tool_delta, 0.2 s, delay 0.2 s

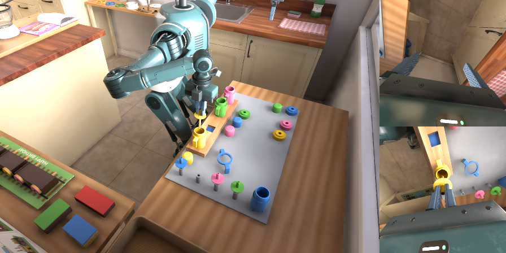R 43 570 705, 0 100 -1, 86 0 -50, 11. L 484 450 1458, 0 100 0, 32 0 95, 110. Base. Camera 791, 0 68 74, 100 0 0

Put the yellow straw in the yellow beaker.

R502500507500501500497 L500500500 B500500500
